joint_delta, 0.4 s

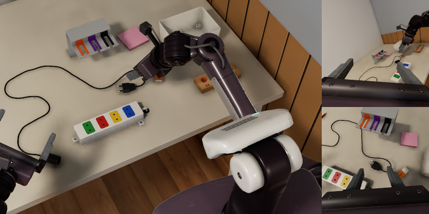R joints 48 -5 -12 69 -63 -69 46, 682 22 124, 50 36 -79, 59 -81 0, 57. L joints -28 34 54 132 -52 12 -144, 456 335 271, 87 -48 -7, -46 -78 -42, 110. Torso joints 679. Camera -238 243 1203, 57 -18 -80, -28 -96 2

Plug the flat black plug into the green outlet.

R506494509498489491506500 L506506505503496498512500 T457
